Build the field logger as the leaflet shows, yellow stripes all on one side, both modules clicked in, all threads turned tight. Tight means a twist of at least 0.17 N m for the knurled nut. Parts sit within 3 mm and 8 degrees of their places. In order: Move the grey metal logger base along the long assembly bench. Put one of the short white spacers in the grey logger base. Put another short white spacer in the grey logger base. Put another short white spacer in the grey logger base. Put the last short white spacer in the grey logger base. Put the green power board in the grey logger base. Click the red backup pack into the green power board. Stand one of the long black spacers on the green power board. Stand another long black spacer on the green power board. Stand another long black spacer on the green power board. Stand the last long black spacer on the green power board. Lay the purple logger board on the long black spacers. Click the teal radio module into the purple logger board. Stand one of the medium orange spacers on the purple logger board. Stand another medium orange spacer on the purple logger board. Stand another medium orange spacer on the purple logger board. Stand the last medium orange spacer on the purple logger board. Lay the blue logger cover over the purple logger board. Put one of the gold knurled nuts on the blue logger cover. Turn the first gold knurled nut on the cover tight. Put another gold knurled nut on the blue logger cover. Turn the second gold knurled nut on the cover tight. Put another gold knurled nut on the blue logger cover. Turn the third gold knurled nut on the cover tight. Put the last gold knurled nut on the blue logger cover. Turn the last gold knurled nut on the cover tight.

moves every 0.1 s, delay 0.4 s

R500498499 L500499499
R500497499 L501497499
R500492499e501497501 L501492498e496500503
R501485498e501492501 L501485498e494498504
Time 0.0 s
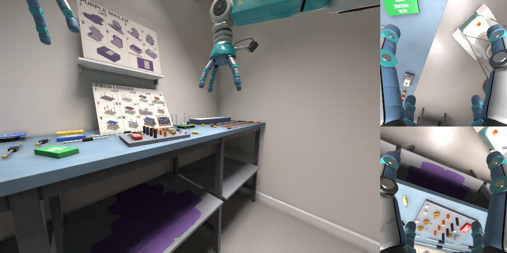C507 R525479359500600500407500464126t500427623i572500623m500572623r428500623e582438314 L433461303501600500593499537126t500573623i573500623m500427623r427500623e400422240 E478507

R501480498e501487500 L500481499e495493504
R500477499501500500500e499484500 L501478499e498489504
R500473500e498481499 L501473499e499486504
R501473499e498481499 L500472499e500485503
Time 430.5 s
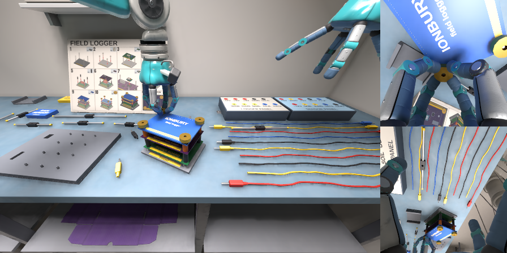C534 R575514328484599498443489418116t500435623i596500609m500565623r404500609e628461271 L480538332500600500474500404016t500514622i515500621m500485622r485500622e419467298 E500534

hold
hold
L501502499500500500500t500478485i470499478m500533475r532499477
L501501499500498500500t500492496i488500494m500513494r512500494
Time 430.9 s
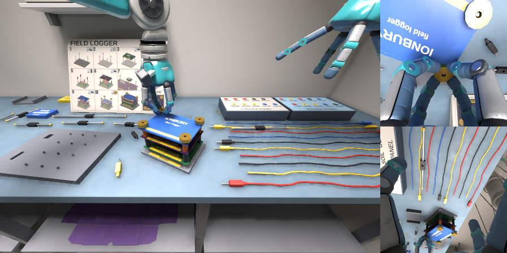C534 R575514328484599498443489418116t500435623i596500609m500565623r404500609e628461271 L480538332500600500423500437016t500514622i515500621m500485622r485500622e419468298 E500534

L500500499500499500500t500501500i501500500m500499500r499500500
L500499499t500502500i502500500m500498500r498500500
L500495499t500503500i503500500m500497500r498500500
L500491499500500500500t500503500i503500500m500497500r497500500
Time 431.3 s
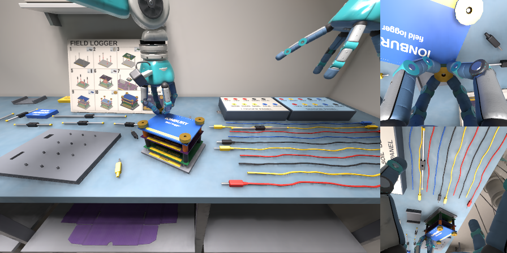C534 R575514328484599498443489418116t500435623i596500609m500565623r404500609e628461271 L480538332500600500419500441016t500515622i515500621m500485622r485500622e419468298 E500534

L500492499t500506500i506500500m500494500r494500500
Li505500501
Li505500501
hold
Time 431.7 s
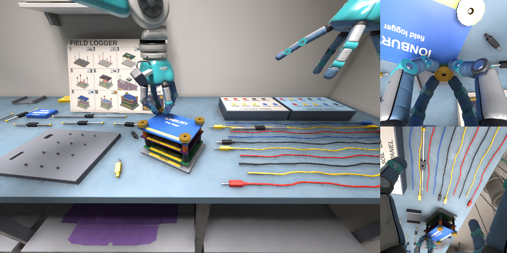C534 R575514328484599497443489418116t500435623i596500609m500565623r404500609e628461271 L480538332500600500420500440022t500518622i517500622m500482623r482500623e418467298 E500534

L500496500t500505500i506500500m500495500r495500500
L500486499t500513500i513500500m500487500r487500500
L500474499t500517500i517500500m500483500r483500500e499482499
L496463497e495476498
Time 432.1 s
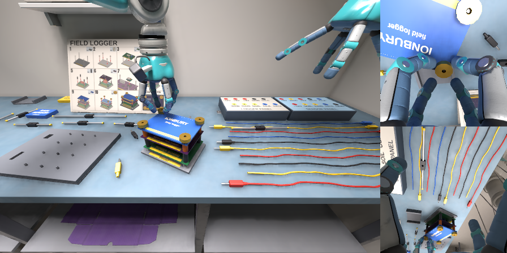C534 R575514328484599497443489418116t500435623i596500609m500565623r404500609e628461271 L480536332500600500420500440033t500523623i522500623m500477623r477500623e418466298 E500534

L490457494500499501500t500508500i509500500m500491500
L478463488500492500500r496500500
L468473483500484500500
L460485479499481500500
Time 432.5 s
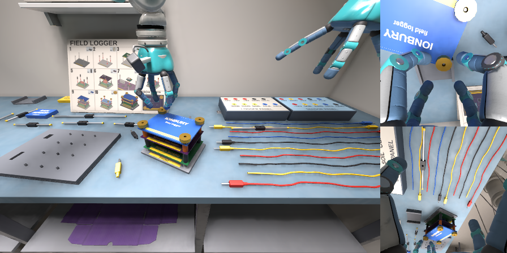C534 R575514328484599497443489418116t500435623i596500609m500565623r404500609e628461271 L480531332500600500420500440053t500534623i533500623m500467623r467500623e418463298 E500534

L458494477499482500500
L458498477500483500500
L461499479500484500500
L469499483500487500500
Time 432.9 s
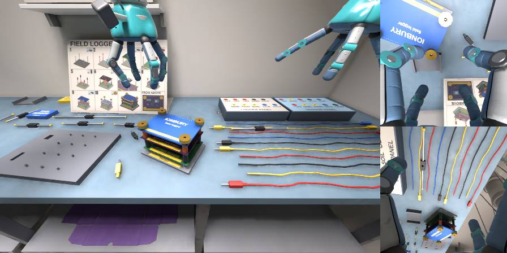C534 R575515328484599497443489418116t500435623i596500609m500565623r404500609e628461271 L471516327500600501428500431069t500542623i541500623m500459623r459500623e408453294 E500534

L478499488499491500500
L489499493499495500500
L497498498
hold
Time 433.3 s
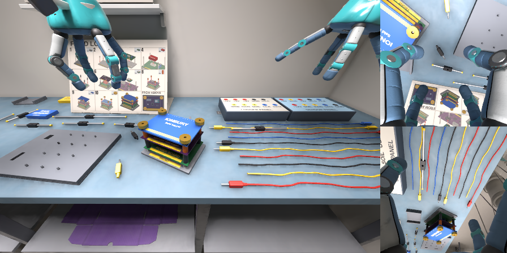C534 R575515328484599497443489418116t500435623i596500609m500565623r404500609e628461271 L453514318500600500449500414070t500542623i541500623m500459623r459500623e389451285 E500534

hold
L500499499
hold
hold
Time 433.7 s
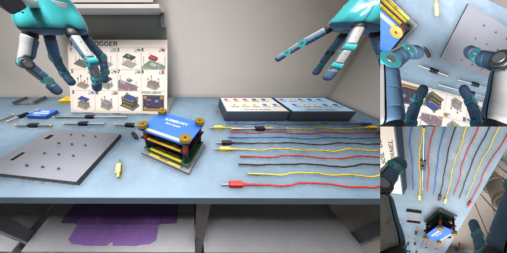C534 R575515328484599497443489418116t500435623i596500609m500565623r404500609e628461271 L447515315500600500457500410070t500542623i541500623m500459623r459500623e384450281 E500534

hold
hold
hold
hold
